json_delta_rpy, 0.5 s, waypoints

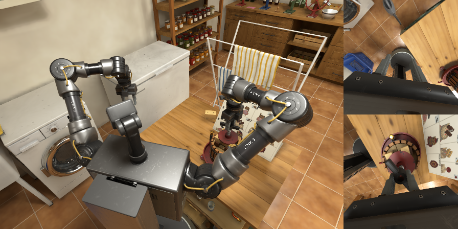R 420 -319 1089, 0 -1 -100, 84 -55 0, 29. L 471 269 1102, 0 0 -100, 24 -97 0, 52. Base. Camera -311 -279 1825, 69 25 -68, 29 -96 -6

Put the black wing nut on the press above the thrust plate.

{"right": {"position": {"x": -1.3, "y": -2.5, "z": -4.0}, "rotation": {"roll": 1.1, "pitch": -0.2, "yaw": 0.0}, "grip": 0.00}, "left": {"position": {"x": -0.5, "y": 0.9, "z": 0.4}}, "base": {"forward": 0.0, "left": 0.0, "turn_left": 0.1}}
